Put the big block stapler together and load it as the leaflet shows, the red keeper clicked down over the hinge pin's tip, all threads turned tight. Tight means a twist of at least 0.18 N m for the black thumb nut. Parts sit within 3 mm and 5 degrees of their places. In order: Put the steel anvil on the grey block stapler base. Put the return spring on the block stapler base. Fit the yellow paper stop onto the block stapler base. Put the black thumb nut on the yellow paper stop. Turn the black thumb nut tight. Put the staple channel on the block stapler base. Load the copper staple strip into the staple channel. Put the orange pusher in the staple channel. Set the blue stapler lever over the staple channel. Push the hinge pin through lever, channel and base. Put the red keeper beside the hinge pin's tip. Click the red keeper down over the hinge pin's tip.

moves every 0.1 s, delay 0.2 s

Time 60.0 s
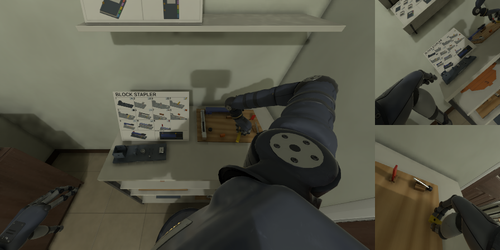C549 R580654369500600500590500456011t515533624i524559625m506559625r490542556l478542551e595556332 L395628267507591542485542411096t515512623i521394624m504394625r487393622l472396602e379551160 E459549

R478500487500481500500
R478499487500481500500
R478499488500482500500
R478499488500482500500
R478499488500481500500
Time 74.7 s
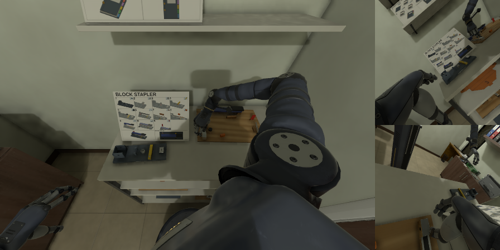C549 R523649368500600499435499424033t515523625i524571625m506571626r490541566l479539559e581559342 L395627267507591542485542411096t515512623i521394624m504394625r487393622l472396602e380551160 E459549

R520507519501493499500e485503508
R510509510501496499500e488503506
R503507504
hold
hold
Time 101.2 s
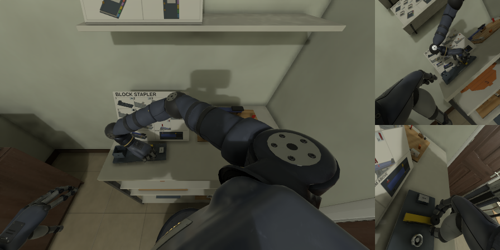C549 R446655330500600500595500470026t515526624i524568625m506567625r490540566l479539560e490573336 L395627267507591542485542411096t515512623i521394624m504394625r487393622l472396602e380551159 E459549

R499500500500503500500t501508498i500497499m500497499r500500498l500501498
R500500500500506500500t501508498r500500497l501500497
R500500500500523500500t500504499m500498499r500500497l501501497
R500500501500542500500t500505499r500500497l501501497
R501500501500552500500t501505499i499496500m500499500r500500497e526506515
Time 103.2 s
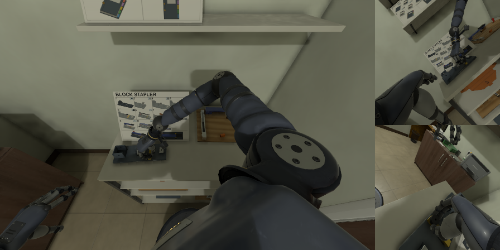C549 R446655331501600500409500460020t514529625i524565625m506563625r490541563l478540557e532563354 L395628267507591542485542411096t515512623i521394624m504394625r487393622l472396602e380551159 E459549

Rt501501499i500501500
R500500499500499500500t501499500m500502501l500500501
R500500499500498500500t501497500i500503501m500504501r500500501l500500502
R500499500500497501500t502496500i500503500m500505500r500500502
R500500500501494500500m500504500l500500501
R500500500501483500500e504523496
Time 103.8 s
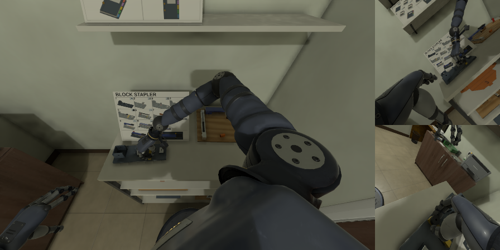C549 R446655330501600499409500458023t514527625i524566625m506565625r490540565l479539558e532563354 L395628267507591542485542411096t515512623i521394624m504394625r487393622l472396602e380551159 E459549

R499500500500472500500e502533493
R501500501499467500500
R499500500500460500500
R499500499500452500500
R499500499500447500500e453505490
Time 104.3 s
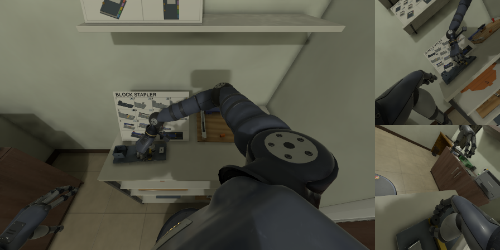C549 R446655330500600500430500429029t515524624i524569625m506569625r490540566l478539559e532574351 L395628267507591542485542411096t515512623i521394624m504394625r487393622l472396602e379551159 E459549

R499500499500446500500
R499500500500446500500
R500500500501446500500e451498481
R500499501501446500500
R500499501501446499500e461492481
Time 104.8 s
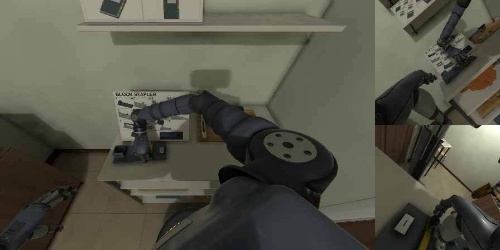C549 R446655330499600499517499401029t515524624i524569625m506569625r490540566l478539559e510578345 L395628267507591542485542411096t515512623i521394624m504394625r487393622l472396602e380551159 E459549

R500500500502446499500
R500500501502448500500
R500500501501465500500
Re493494497
hold
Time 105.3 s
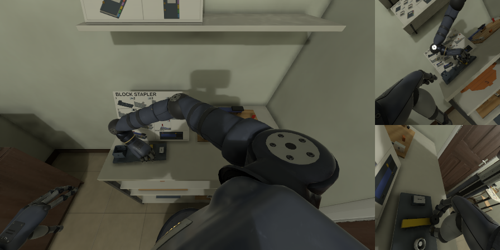C549 R446655330500600499591500460029t515524624i524569625m506569625r490540566l478539559e492574337 L395627267507591542485542411096t515512623i521394624m504394625r487393622l472396602e380551159 E459549

R500500501501500500500
Rt500504500i500498500m500497500
R500500500500501500500t500505500i500496500m500495500
R501500500500502500500t500504499i500499500m500499499
R501500500500502500500t500510497i499496499m500496498r500500498l500500499
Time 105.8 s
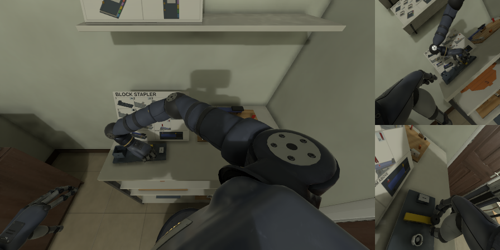C549 R446655330500600500596500471028t515525624i524568625m506569625r490540566l478539559e490573336 L395627267507591542485542411096t515512623i521394624m504394625r487393622l472396602e380551159 E459549

R500500500500502500500t501513496i499494498m500495498r500500497l501500497
R500500500500503500500t501514496i499493498m500494498
R501500500500505500500t502515496i499493499m500494499r500500497l501501497
R501500500500521500500r500500497
R500500500500541500500t502514496l500500498
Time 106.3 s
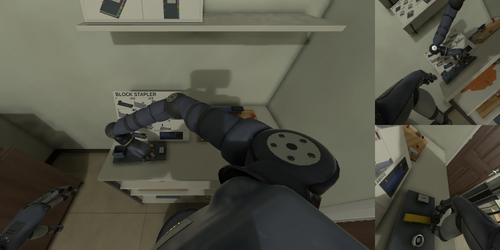C549 R446655330500600500594500467018t515531623i523565625m506564624r491540564l479539557e490573336 L395627267507591542485542411096t515512623i521394624m504394625r487393622l472396602e380551159 E459549

R500500500500551500500t502512497i500495499m500497499r500500497l500500498e525507513
R501500500500553500500t501509498i500497499m500498499l500500498
R501500500500553500500t501506499i500498499m500499500r499500497l500501498e539502520
R501500500500553500500t501504499i499499499m500501500r499501498l500501498
R500500500500553501500t501503499l500501499
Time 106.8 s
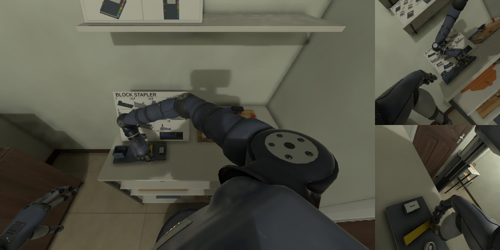C549 R446655330500600500559500419018t515531624i524565625m506563624r491540560l479540554e500577341 L395628266507591542485542411096t515512623i521394624m504394625r487393622l472396602e380551159 E459549

R501501500500553501500i500499500r500502500l500500501e551500515
R501500500500554501500t501505499i500499500r500501501
R501500499500553501500t502508498i500497499m500498499
R500500499500544501500m500497499r500501499l500500499e531485508
R500500499500534501500t502509498r500501498
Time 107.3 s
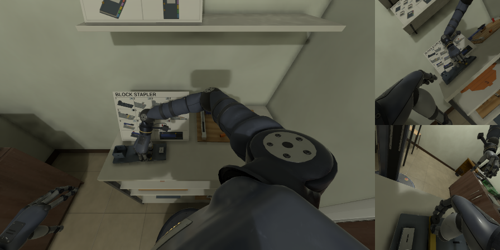C549 R446655331501600500456501410020t514530624i524565625m506565625r490542558l478541553e525577350 L395628266507591542485542411096t515512623i521394624m504394625r487393622l472396602e379551159 E459549

R500500499500530500500i499496500l500501498
R500500499500525500500e503481504
R499500498500514501500r500501499
Rt503508498i499498499m500499500
R499500499t503506498i500499499m500500501
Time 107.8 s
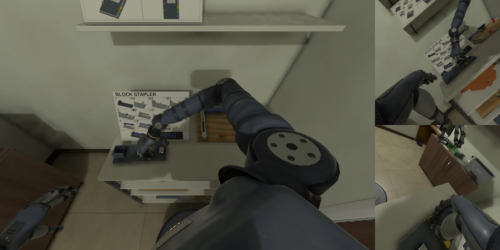C549 R446655331501600500410500456019t514530624i524564625m506564624r490542557l478542551e535568353 L395628267507591542485542411096t515512623i521394624m504394625r487393622l472396602e379551159 E459549

Rt503505499i500500499m500501501r500499501l501499501
Rt502503500
R499500499501498500500t500501500i500499500m500500499r500501500l500501500
Rt499500500i500501501m500501499r500501499l500501499
R500501499500497500500t500499500i500502501m500502500
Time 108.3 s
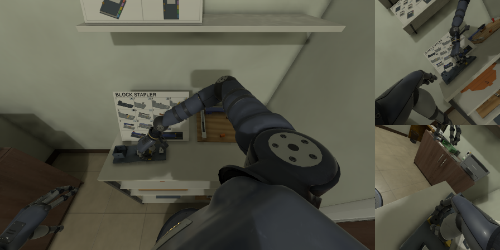C549 R446655331500600500409500460021t514528624i523565624m506564625r490542557l478541552e535567353 L395628267507591542485542411096t515512623i521394624m504394625r487393622l472396602e379551159 E459549

R500501500500493499500t500498500i500503500m500503500
R500501500500482499500e500519496
R500500500500472500500e498529493
R500500500500467500500t501499499i500501500m500501500r500499502l500499501
R500500500500460500500t501499500m500502501r500500504l501498505
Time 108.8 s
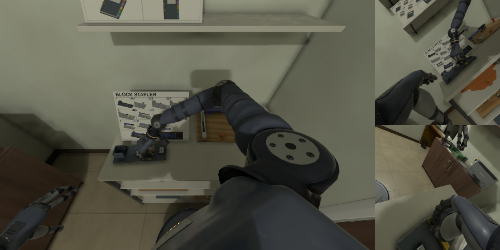C549 R446655330501600500418501443026t514526624i524567625m506567624r490543556l478542551e535571353 L395628267507591542485542411096t515512623i521394624m504394625r487393622l472396602e380551159 E459549

R499500500500451500500i500501500r500499504l500498504
R499500499500447500500r500497505l501498504
R499500499500446500500r500497504l501498503e449500487
R500499500500446500500r500499505l501499503
R500499500500446500500
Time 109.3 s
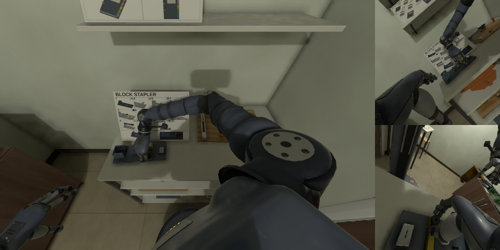C549 R446655330500600500487500401029t515525624i524568625m506569625r490540562l479539556e521580348 L395628267507591542485542411096t515512623i521394624m504394625r487393622l472396602e380551159 E459549

R500500500501446500500e455492482
R500500500502446500500l500500501
R500500501502446499500e466488483
R500500501501448499500
R500499502501466500500
